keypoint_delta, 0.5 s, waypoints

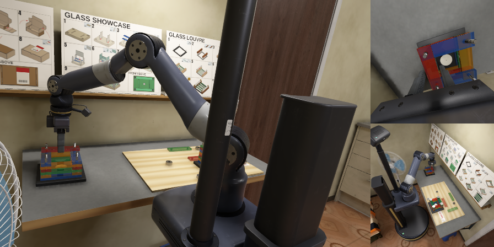R -405 374 858, -1 100 0, 46 1 -89, 39. Base. Camera 463, 3 26 97, 99 -14 0

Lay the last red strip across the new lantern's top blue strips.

R540460519499500503504499495 B500500500
